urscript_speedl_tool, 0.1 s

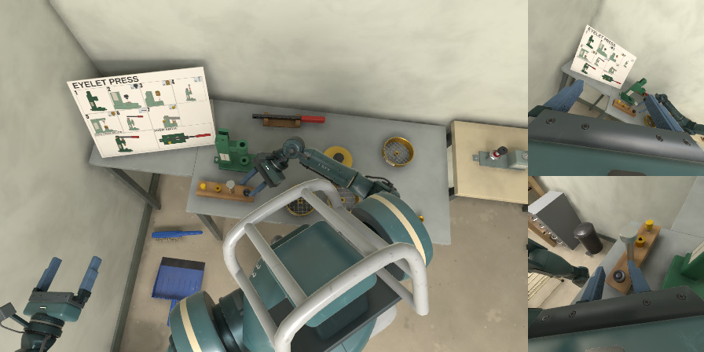R -40 1116 336, -68 58 -44, -55 0 84, 40. L -421 820 66, 13 30 95, 93 -36 -1, 110. Base. Camera 1999, 1 95 32, 100 -1 0

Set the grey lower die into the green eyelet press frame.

speedl(in_tool([-0.049, -0.003, 0.052, 0.00, 0.00, 0.00]), a=5) # right
rq_move(161) # right
speedl(in_tool([0.000, 0.000, 0.000, 0.00, 0.00, 0.00]), a=5) # left
rq_move(0) # left
set_base([0.000, 0.000, 0.00])
